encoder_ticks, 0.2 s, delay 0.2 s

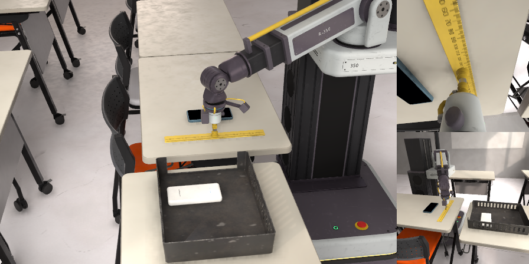R joints 68 75 41 43 0 -75 23, 259 -505 721, 0 0 -100, 100 0 0, 40. Torso joints 556. Camera 1732 -702 1627, -85 8 -51, 11 99 -2
2816,2907,41,43,2049,1191,2304,40,556

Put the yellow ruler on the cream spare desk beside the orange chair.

2815,2922,39,42,2049,1175,2305,40,556
